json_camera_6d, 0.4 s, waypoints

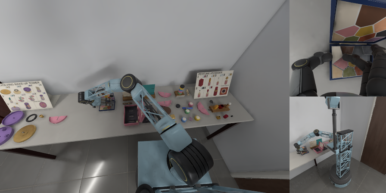R -475 81 1071, 12 26 96, 98 -15 -9, 27, tips 0 -27 158, 30 106 171, 0 23 160, -30 106 171. Base. Camera 1706, 0 -63 -78
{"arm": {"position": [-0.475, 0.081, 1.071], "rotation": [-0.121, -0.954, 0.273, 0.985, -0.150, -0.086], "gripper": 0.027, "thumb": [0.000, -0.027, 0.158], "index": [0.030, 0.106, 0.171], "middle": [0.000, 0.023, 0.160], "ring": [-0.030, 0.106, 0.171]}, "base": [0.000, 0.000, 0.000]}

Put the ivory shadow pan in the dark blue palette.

{"arm": {"position": [-0.475, 0.081, 1.071], "rotation": [-0.121, -0.954, 0.273, 0.985, -0.150, -0.086], "gripper": 0.030, "thumb": [0.000, -0.029, 0.158], "index": [0.030, 0.106, 0.170], "middle": [0.000, 0.024, 0.160], "ring": [-0.030, 0.107, 0.170]}, "base": [0.000, 0.000, 0.001]}
